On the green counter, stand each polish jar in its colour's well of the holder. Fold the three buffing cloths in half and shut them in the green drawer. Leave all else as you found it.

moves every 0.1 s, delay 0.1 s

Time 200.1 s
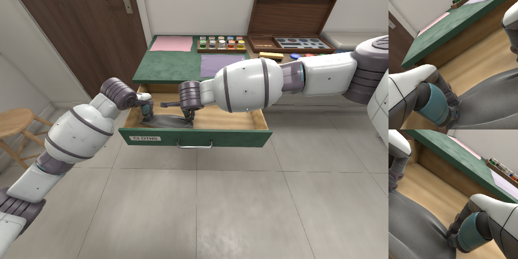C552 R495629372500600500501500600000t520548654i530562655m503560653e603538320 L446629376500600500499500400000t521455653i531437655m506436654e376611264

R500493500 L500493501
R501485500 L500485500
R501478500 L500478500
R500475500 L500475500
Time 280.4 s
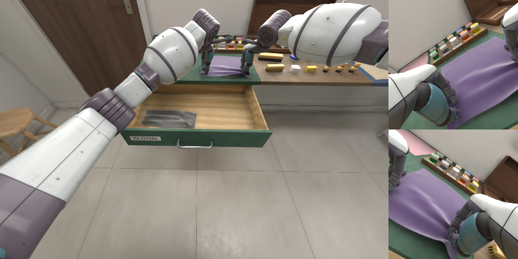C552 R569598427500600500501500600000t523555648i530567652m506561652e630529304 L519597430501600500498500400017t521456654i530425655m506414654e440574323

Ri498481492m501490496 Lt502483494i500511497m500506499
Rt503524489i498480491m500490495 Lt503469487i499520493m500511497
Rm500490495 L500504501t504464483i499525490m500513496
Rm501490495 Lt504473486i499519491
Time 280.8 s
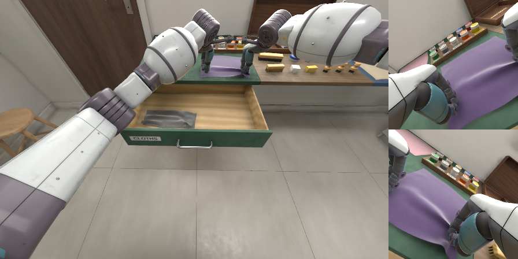C552 R569598427500600500501500600000t522554649i527566653m506559652e630529304 L519598430501600500498500400000t522443650i530431653m506421653e440574323

Rt504525488i503479490 Li499520491
R500501501m501490495 L501501501t501510504i500499501m500495504
Rm499489494 L500501501t501508504i501501501m500498504
R499501501t502526488i497480491 Lt502506504
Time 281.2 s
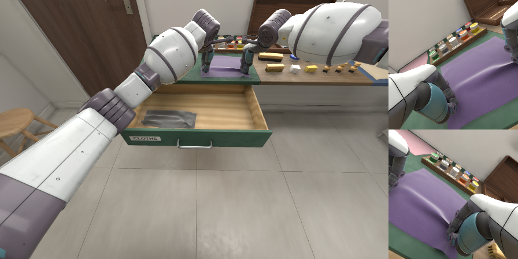C552 R569598427501600499501501600000t524554650i532565653m508560654e630528304 L519597430501600500498500400000t520444650i528430654m506425653e440574323

Lt501500502i501503501m500503501
Ri495481491 Lt501497501i500504501m500504501
Rt501526487i492483492m498488493 Lt501496500i500505500m500504500
R499499501 L500501500i500507499m500506500
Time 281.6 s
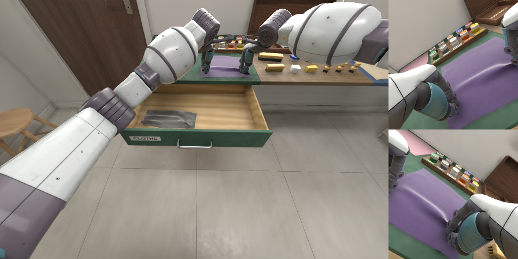C552 R569598427500600499501501600000t525554650i533564653m510560654e630528304 L519597430501600500498500400000t521448654i530433655m506426655e440574323

R500496500t502526488i498479490 L500498500t501489496i500508497m500504498
R501494500501500500500t502520491i500483492m499493495 L500495500500500500500t501494497i500504498m500500499
R501493500502500501500t500500499i500501498m499509499 L501494500501500500500t501508499i500491500m500490500
R501495500t499478503i500514500m499521501 L501495499t501521501i500480500m500483501
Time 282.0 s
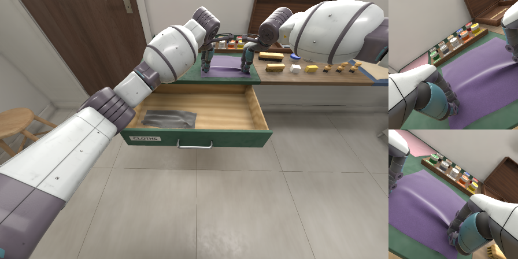C552 R569596427500600500501500600000t522554650i531565654m506559653e630528303 L519596430500600500498500400000t521447653i530434655m506430654e440573323

Rt499471504i500522501m500525501 Lt501521501i500478500m500483501
R501501500i500521502 L500501500t500520500i500484499
R500503500t500487501m500513501 L500503501m500495500
R500503500t500497500 L500503500
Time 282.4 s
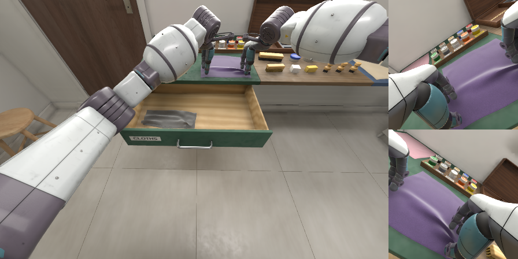C552 R569596427500600501501499600037t521528653i531587655m506584654e631528303 L519595430500600501498501400038t521470654i530412655m506411655e440573323

R500502500 Lt500502500i500499500
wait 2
Rt500502500i500499500m500499500
R500500499t500505500i500495500m500495500 L500501500
R500500497t500506499i499497499m500498499 L500503500
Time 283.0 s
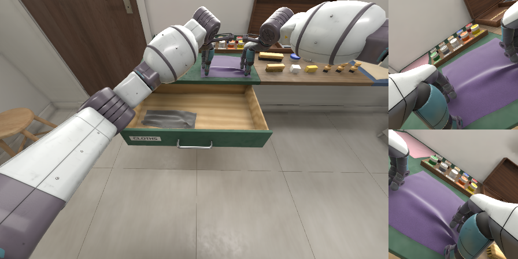C552 R569596427500600501501499600041t521528653i530589655m505589655e631528303 L519596430500600501498501400043t521473653i530411654m506411655e440574323

R500500497t501517496i499489497m501494498 L500504500
R500501498t500501500i500498500m500498500 L500505500
R500502499t501508498i500494499m500496499 L500504500
R500504500t502516495i500488497m500493498 L500505500
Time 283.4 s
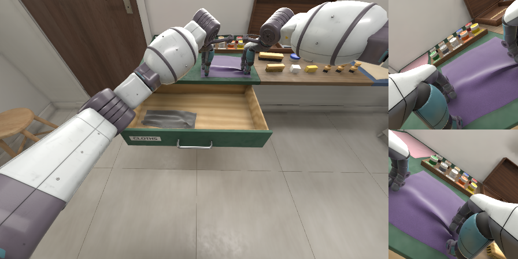C552 R569596426500600501501499600025t522538652i530582654m506584654e631528303 L519597430500600501498501400042t521474653i530411654m506411654e440574323

R500505500t500497501i500501500m500500501
R500505500t499490503i500506502 L500505500500500501500
R500504501t498485504i500512504
Rm500502500
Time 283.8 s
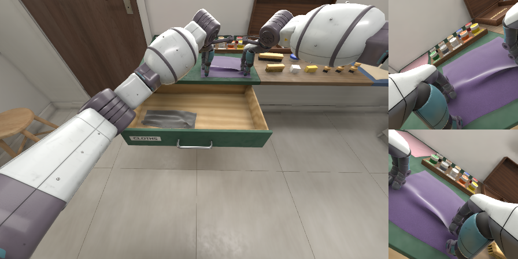C552 R569598426500600501501499600026t522536653i530582654m506582655e632529303 L519597430500600501498501400042t521473653i530411654m506411654e440574323

R500503501i500501500m500502500
Ri500498499
R500504501
hold
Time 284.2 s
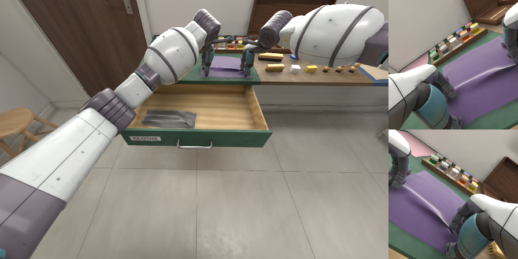C552 R569598426500600501501499600031t521533653i530584655m506583654e631529303 L519597430500600501498501400042t521473653i530411654m506411654e440574323

Rm500502500 L500505501
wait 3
Rt501499501m500501501
R501505501
Rm500500501 L500505501499500500500
Lt500500499
Rt501502500i500499500m500498500 Lt500498499i500501500m500502500
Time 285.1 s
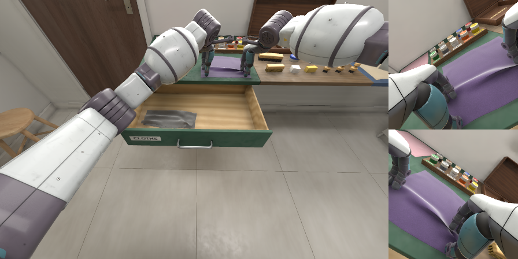C552 R569598427500600501501499600031t521533653i530584654m506585655e631529303 L519597430500600501498501400042t521473653i530411654m506411654e441574324

Rt500506500i500496500m500495500 L500506500t500495500i500504500m500505500
Rm500494500 Lt500496500
Rt500507499i500496500 Li500504500m500501500
Rt500508499i500495500m500494499 Lt500497500i500505500m500499500
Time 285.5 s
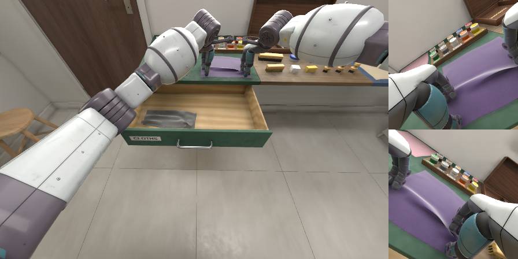C552 R569598427500600501501499600027t521534654i530581655m506581655e631529303 L519597430500600501498501400038t521470653i530412655m506412655e441574323

Rm500494499 Lt500497500i500505500
R501505501500501500500t501503499i500495500m500494500 Li500501500
Ri500495500m500495500 Lt500497500
R501505502500500500500i500495500m500495500 Lt500497500
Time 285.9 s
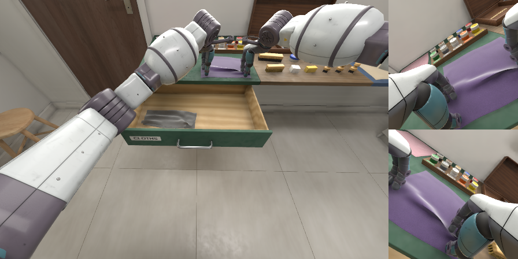C552 R569598426500600500501500600020t521535654i530576655m506574654e631529303 L519597430500600501498501400035t522467653i530413655m506411654e440575323

Ri500494500m500495500
R500505501i500494500m500495500 Lt500497500
Rt500501500i500493500m500495500 Lt500497500
R500506500i500499499m500495500
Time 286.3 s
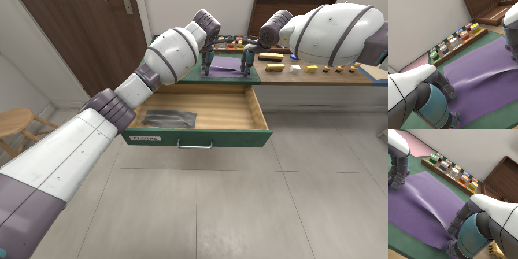C552 R569598427499600501501499600014t521537653i530572655m506569655e631529303 L519597430500600501498501400033t522465653i530413655m506411654e440574323

Rm500495500 Lt500497500
Rm500495500 Lt500496500
Rt501514497i500487497m500496498
Rt503527491i499479493m501493495 Lt500496500
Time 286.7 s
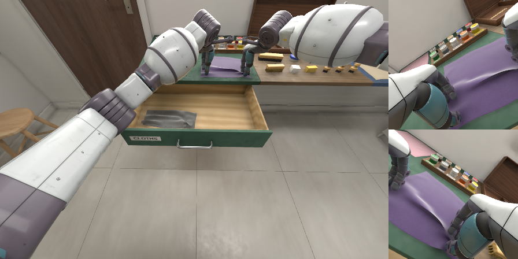C552 R569598427499600501501499600010t521537653i530571654m506564655e631529303 L519597430500600501498501400031t522463653i530412655m506411654e440574323

R501506500t505538484i499472488m501489492 Lt500495500
Rt504534485i499477489m501489494 L500506501t500494500
Lt500492498i500506499m500503500
Ri499477489 L500505501t502477492i500516496m500509498
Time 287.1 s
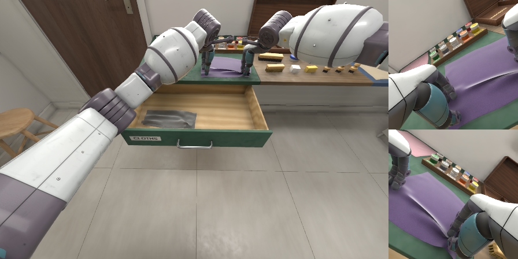C552 R569598427499600501501499600000t521545652i529563654m506561652e631529303 L519597430500600500498500400030t521462654i530412655m506411655e441574323

Rt505533486i498476489m501490495 Lt504464485i499524493m500513496
R501506500t505534486m501489495 L500505501t504467485i499522493m500514496
Rt505535485i498476489 L500504501t503480490
Rt504536484i498475488m503490495 L499504500t503480490i500516494m500505499
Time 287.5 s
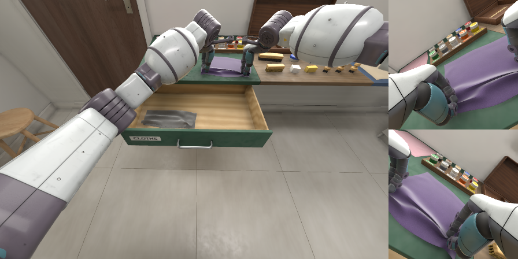C552 R569598427499600501501499600000t522544652i531561654m504559652e631529303 L519598430500600500498500400000t523443648i529426652m506423651e441574323

R501506500 L499505500t503481491i500517494
Rt505537484 L499505501t503481491i500518494m500504499
Lt503481491
Ri499474487m501489494 Lt503480490i500519493m501505499
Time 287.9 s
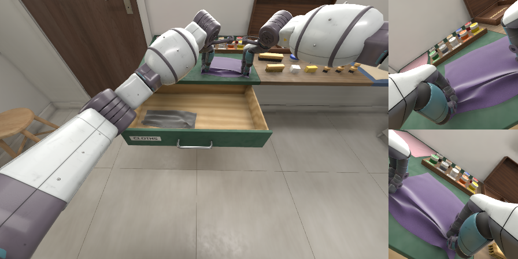C552 R569598427499600501501499600000t522544652i529561654m506559653e631529303 L519598430500600501498501400000t522439647i530425653m506426651e441575323

Li499520493
hold
Rt505538483m503490495 Lt504482491m500506498
Lt504482491i500520492
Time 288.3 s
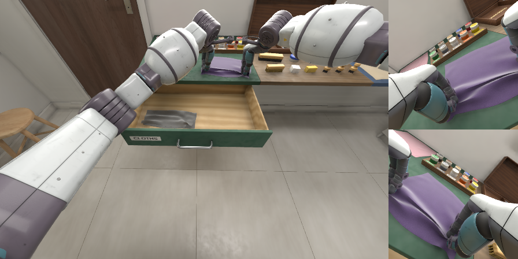C552 R569598427499600501501499600000t522544653i529561654m504558653e631529303 L519598430500600501498501400000t522436646i529426653m506426652e441575323

Lm500507498
Lt504481490i500521491
hold
Lm500507497
hold
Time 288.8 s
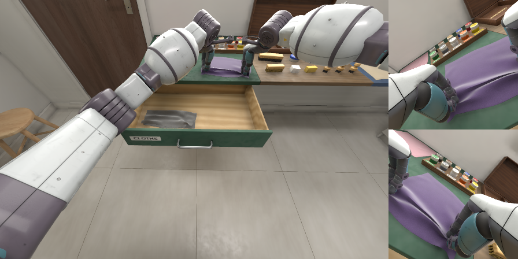C552 R569598427499600501501499600000t522544653i529561654m504558653e631529303 L519598430500600501498501400000t522436647i531427653m506426653e441575323

R502504500 L500503500
R502501499 L500500499i498521492
R502496498 L500495498
R501491497 L499490497
R500486497 L499486497t505481490m501507497
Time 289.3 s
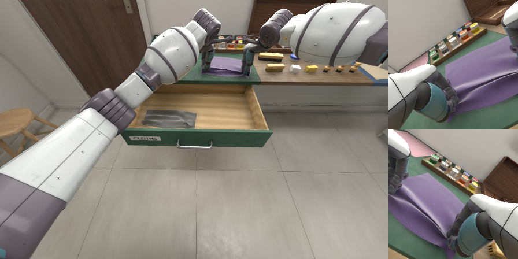C552 R569597426499600500501500600000t522545653i529561654m504558653e632528302 L519597429500600500498500400000t521436647i531428654m505427652e440574323

R499485497 L499485497
R500487497 L500488497
R500492498 L500491498i498521491
R500495499 L500495499
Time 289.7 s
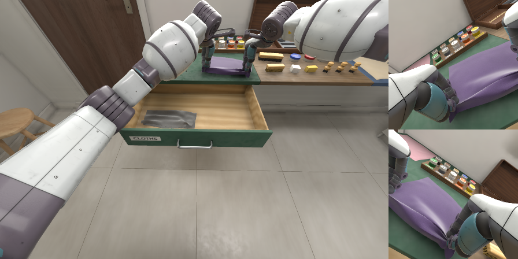C552 R569592425500600501501499600000t522545653i529561654m504558653e633526302 L519591428500600500498500400000t521435647i531428654m506428652e440572324

Lt505480490
L500500500
Lm500507497
hold
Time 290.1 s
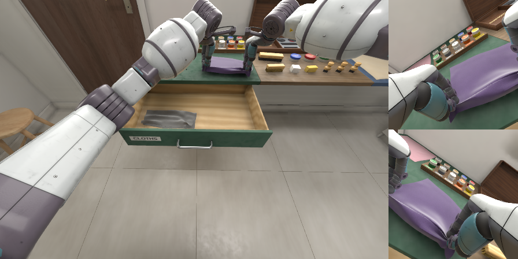C552 R569590424500600500501500600000t522545653i529561654m504558653e633526301 L519590428500600500498500400000t521435647i532428654m506428652e440572324

R500500499 L500499499t505480489
R500498497 L500496497
R500495494 L499493494i498522490
R499492492 L499490491
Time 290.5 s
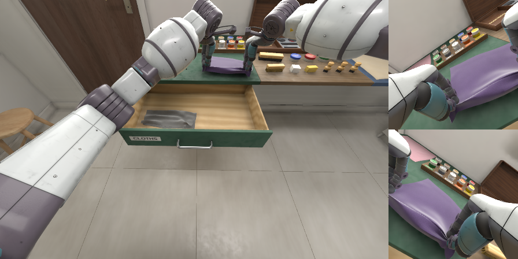C552 R569590424500600500501500600000t522545653i529561654m504558653e633526301 L519589427500600500498500400000t521435647i532428654m506429652e440572324

R499490489 L499487489
R499489487 L499485486m501505498
R498488484 L498482483i496521491
R497487481 L498480480e489496500
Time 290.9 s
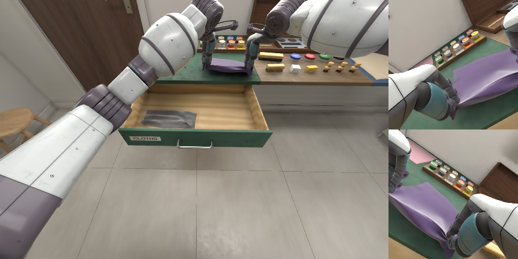C552 R568586419500600501502499600000t522545653i529561654m504558653e636524299 L519584422500600500498500400000t522434647i533428654m506431651e438572324

R497485479 L497478478e489495500
R497484477 L497478475t504480489e490496500
R497485475 L498478473i497522490e491497499
R497487473 L498479472e492497500
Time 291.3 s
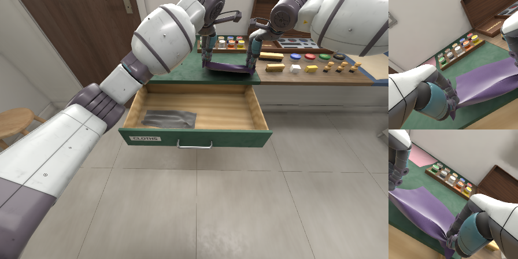C552 R567580410500600501501499600000t522545653i529561654m504558653e640521294 L518575413500600501498501400000t522434647i532428654m506431651e433571323

R496487473 L498480472e492498499
R496490472 L497482471e492499499
R496492471 L497484470e492500499
R497494471 L497486468e492501499
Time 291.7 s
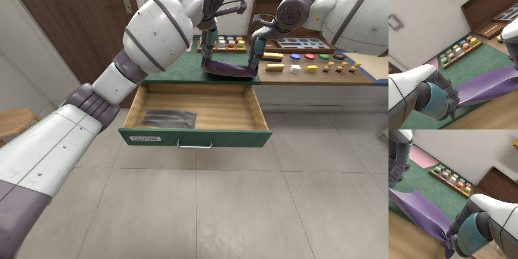C552 R566575399500600501501499600000t522545653i529561654m504558653e645519288 L517568401500600501498501400000t522434647i533428654m506431651e430570323

R497495470e511496486 L498488468
R496497470e511494486 L498489468
R496499469 L498492468e485491499
R497499469 L498495467e475479500
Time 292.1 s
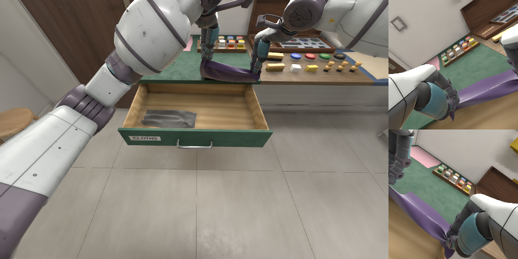C552 R564573387500600501502499600000t522545653i529561654m504558653e650517282 L516562388500600501498501400000t522434647i533428654m506431651e426570322

R497500468 L497497468e470471500
R497503467 L498502467e472474500
R498504468 L498503468e473473499
R499505469 L499505468499500500500e475471499
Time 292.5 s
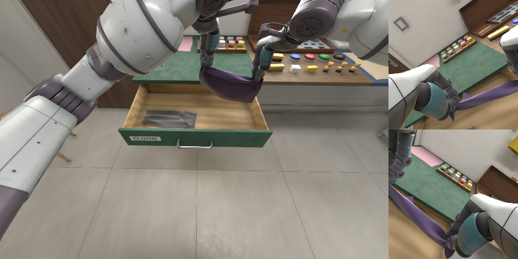C552 R563574374500600501502499600000t522545653i529561654m504558653e655517276 L515562376500600501498501400000t522434647i533428654m506431651e416562322

R498506470 L498506469e477472498
R498507470 L498507470e480477497
R498508473 L499508473e484479497
R499508476 L500508476e487480498
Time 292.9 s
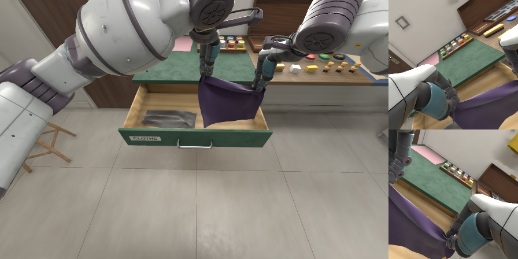C552 R562577362500600501502499600000t522545653i529561654m504558653e659519270 L514565363500600501499501400000t522434647i533428654m506431651e407552321

R500508480 L500508480e490481499
R500507483 L500507483e492485499
R500506487 L499505486e495488499
R499504490 L499504489e496489499
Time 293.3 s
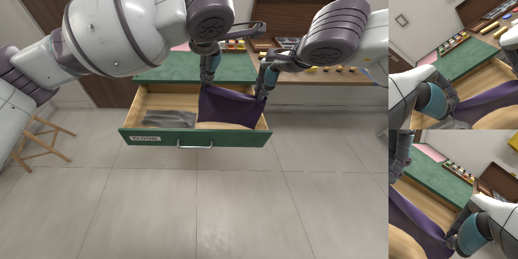C552 R562579354499600501501499600000t522545653i529561654m504558653e661520266 L514568355500600501499501400000t522434647i533428654m506431651e402545321

R500503493 L500502493e496491499
L500501497
hold
R500501500 L500501500
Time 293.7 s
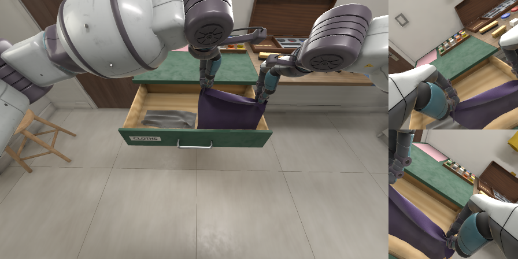C552 R562580352499600501501499600000t522545653i529561654m504558653e662521264 L514569353500600500499500400000t522434647i533428654m506431651e401541320

hold
hold
hold
hold
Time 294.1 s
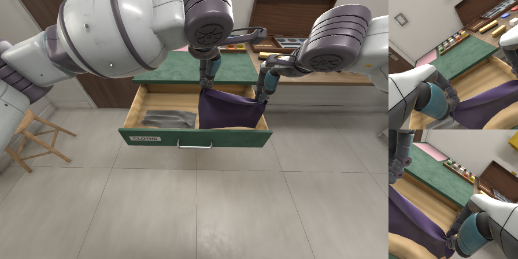C552 R562580352500600501501500600000t522545653i529561654m504558653e662521264 L514569353500600500499500400000t522434647i533428654m506431651e401542320

hold
hold
hold
hold
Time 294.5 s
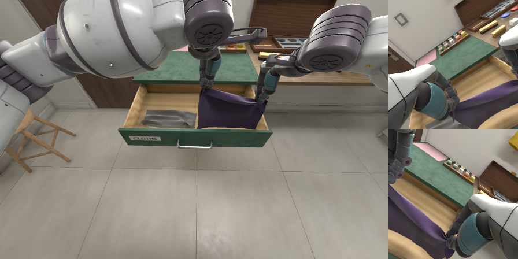C552 R562580352500600500501500600000t522545653i529561654m504558653e662521264 L514569353500600500499500400000t522434647i533428654m506431651e401542320

hold
hold
hold
hold
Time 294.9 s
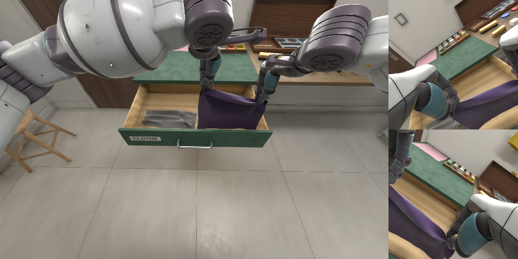C552 R562580352500600501501500600000t522545653i529561654m504558653e662521264 L514569353500600500499500400000t522434647i533428654m506431651e401542320

hold
hold
hold
hold
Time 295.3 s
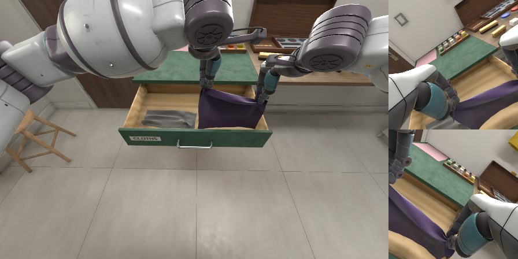C552 R562580352500600501501500600000t522545653i529561654m504558653e662521264 L514569353500600500499500400000t522434647i533428654m506431651e401542320

hold
hold
hold
hold
